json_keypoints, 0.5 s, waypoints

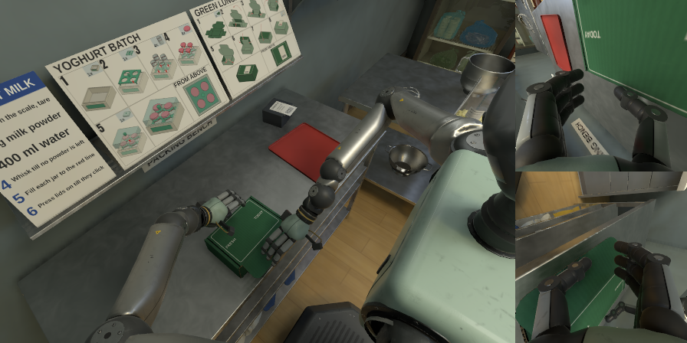R 381 24 84, 17 74 -66, 6 66 75, 34, tips 0 -23 143, 23 28 146, 0 28 146, -23 28 146. L 584 -8 113, 4 -75 -67, 17 66 -73, 45, tips 0 29 144, 23 -34 147, 0 -34 147, -23 -34 147. Base. Camera 174 314 886, 44 -49 -76, -77 -63 -4
{"right": {"points": [361.2, -64.5, 162.6, 379.6, 6.3, 63.8, 383.0, 41.5, 104.2], "thumb": [0.0, -23.5, 143.3], "index": [23.0, 27.6, 146.4], "middle": [0.0, 28.0, 146.3], "ring": [-23.0, 27.9, 146.2]}, "left": {"points": [579.2, 81.7, 192.7, 589.1, 13.8, 89.1, 578.3, -29.3, 136.8], "thumb": [0.0, 28.8, 143.7], "index": [23.0, -34.1, 146.5], "middle": [0.0, -34.1, 146.7], "ring": [-23.0, -34.0, 146.9]}, "base": [0.0, 0.0, 0.000]}

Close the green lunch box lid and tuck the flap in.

{"right": {"points": [370.7, -64.8, 140.0, 388.6, 2.2, 36.9, 392.8, 44.8, 85.6], "thumb": [0.0, -34.9, 145.8], "index": [23.0, 27.5, 146.5], "middle": [0.0, 28.9, 146.8], "ring": [-23.0, 28.8, 146.9]}, "left": {"points": [578.6, 81.3, 188.1, 589.3, 18.7, 78.4, 576.1, -35.2, 138.2], "thumb": [0.0, 45.3, 145.5], "index": [23.0, -34.4, 146.6], "middle": [0.0, -34.4, 146.7], "ring": [-23.0, -34.4, 147.0]}}
